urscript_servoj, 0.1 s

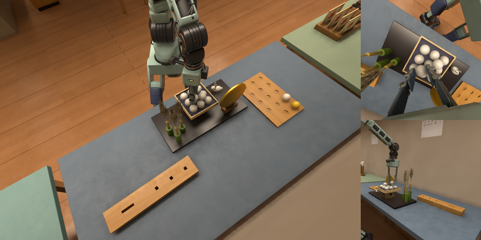R joints 4 1 28 123 -1 56 -54, 349 138 162, -1 0 -100, -98 20 0, 35. Torso joints 276. Base. Camera 793 139 772, -47 -8 -88, -2 100 -8
servoj([0.0682, 0.0191, 0.4835, 2.1488, -0.0117, 0.9822, -0.9439])
rq_move(191)
set_torso([0.276])
set_base([0.000, 0.000, 0.0000])

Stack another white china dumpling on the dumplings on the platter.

servoj([0.0667, 0.0236, 0.4842, 2.1538, -0.0157, 0.9732, -0.9404])
rq_move(200)
